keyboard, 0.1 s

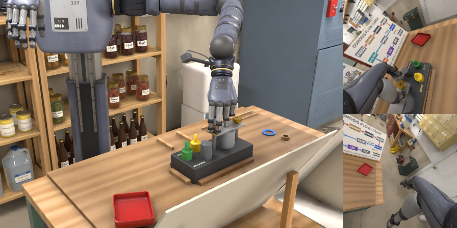R -340 221 990, 0 100 0, 4 0 -100, 96, tips 15 -12 123, 21 106 124, 4 106 125, -13 107 122, -28 104 102. L 122 468 999, 0 100 1, 8 -1 100, 27, tips 14 -26 124, 24 -67 125, 6 -68 125, -10 -40 61, -22 -40 55. Base. Camera 1445, 0 40 92, 100 0 0

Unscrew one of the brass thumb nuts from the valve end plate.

L> e7 x1 ring 0 0 1 little 1 1 2
